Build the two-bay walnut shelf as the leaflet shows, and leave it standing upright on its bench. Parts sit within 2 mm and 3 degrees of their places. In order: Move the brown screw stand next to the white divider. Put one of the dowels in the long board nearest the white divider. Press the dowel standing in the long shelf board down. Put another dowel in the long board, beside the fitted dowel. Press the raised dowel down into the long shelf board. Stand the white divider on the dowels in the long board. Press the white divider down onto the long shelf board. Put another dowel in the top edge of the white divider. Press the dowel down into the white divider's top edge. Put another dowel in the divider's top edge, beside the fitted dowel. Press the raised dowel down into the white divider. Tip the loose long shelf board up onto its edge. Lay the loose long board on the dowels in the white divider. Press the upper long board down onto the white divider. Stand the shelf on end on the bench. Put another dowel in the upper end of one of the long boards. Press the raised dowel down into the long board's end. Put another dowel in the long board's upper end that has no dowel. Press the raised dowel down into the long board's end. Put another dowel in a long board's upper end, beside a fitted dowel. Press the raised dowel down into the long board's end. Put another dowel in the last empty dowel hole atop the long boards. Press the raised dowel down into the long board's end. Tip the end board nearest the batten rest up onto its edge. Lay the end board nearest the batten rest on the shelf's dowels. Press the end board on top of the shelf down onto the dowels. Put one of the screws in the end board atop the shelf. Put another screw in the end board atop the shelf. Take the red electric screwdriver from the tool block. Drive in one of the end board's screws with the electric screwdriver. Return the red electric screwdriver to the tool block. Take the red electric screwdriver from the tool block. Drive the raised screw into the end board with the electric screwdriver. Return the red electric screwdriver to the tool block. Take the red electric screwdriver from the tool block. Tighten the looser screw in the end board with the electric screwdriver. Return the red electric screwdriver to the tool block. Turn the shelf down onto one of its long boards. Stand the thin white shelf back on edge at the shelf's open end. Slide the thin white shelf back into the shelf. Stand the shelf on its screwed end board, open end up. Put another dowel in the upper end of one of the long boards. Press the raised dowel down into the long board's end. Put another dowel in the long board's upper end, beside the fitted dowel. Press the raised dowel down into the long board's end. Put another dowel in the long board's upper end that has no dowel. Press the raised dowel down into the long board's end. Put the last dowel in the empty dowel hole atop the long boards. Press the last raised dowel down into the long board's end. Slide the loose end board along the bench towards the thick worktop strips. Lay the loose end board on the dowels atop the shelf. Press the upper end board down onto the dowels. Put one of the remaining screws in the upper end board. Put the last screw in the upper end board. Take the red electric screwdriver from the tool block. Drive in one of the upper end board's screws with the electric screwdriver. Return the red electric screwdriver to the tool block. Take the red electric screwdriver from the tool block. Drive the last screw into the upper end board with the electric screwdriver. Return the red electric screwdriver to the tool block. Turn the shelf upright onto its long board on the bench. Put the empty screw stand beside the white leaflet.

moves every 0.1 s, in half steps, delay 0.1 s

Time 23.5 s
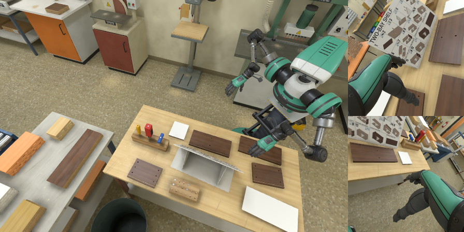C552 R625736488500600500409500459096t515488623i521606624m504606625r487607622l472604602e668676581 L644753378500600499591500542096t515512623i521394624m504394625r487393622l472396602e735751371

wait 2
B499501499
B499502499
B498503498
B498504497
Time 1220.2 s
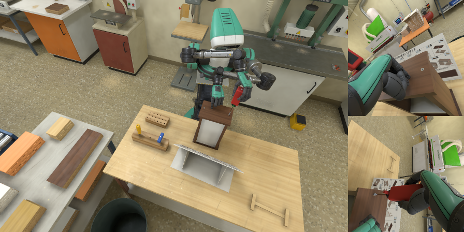C552 R597675419471592472569499427037t515522624i519572625m505576625r487563620l472569609e531664494 L572713432496594467505534594000t521456580i517449625m506457574r490460566l478461560e659691469

hold
hold
Li499493501
R496514487 Li499493501
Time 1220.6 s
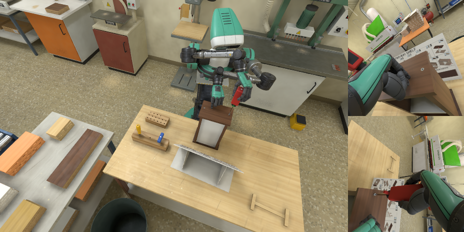C552 R597675419471592472569499427038t515522624i519572625m505576625r487563620l472569609e531664494 L572713432496594467505534594000t521456580i517449625m506457574r490460566l478461560e659691469

Li499493501
Li499493501
Li499493501
R496514487 Li499493501
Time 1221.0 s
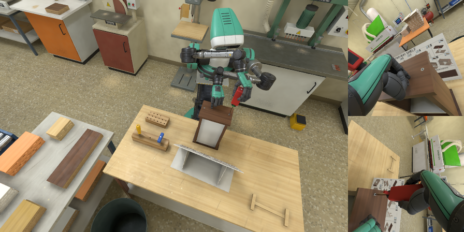C552 R597675419471592472569499427038t515522624i519572625m505576625r487563620l472569609e531664494 L572713432496594467505534594000t521456580i517449625m506457574r490460566l478461560e659691469

Li499493501
Li499493501
Li499493501
R496514487 Li499493501
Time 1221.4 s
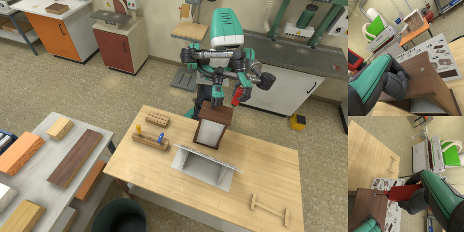C552 R597676419471592472569499427038t515521624i519572625m505576625r487563620l472569609e531664494 L572713432496594467505534594000t521456580i517449625m506457574r490460566l478461560e659691469

Li499493501
Li499493501
Li499493501
R496514487m499479493r500497499 Li499493501
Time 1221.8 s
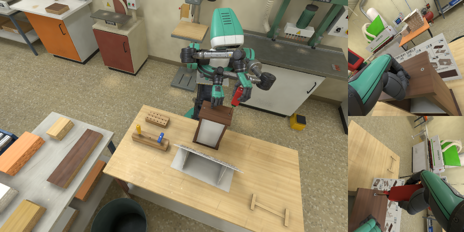C552 R597676419471592472569499427038t515521624i519572625m505576625r487563620l472569609e531664494 L572713432496594467505534594000t521456580i517449625m506457574r490460566l478461560e659691469

Li499493501
Li499493501
Li499493501
R496514487 Li499493501
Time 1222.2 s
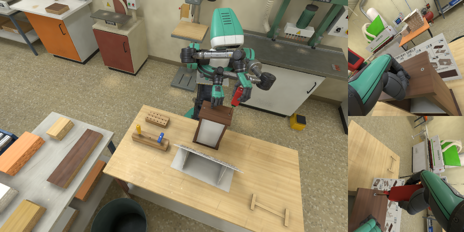C552 R597676419471592472569499427038t515521624i519572625m504576625r487563620l472569609e531664494 L572713432496594467505534594000t521456580i517449625m506457574r490460566l478461560e659691469

Li499493501
Li499493501
Rt515553471i501470490m500479494r501498500 Li499493501
Li499493501
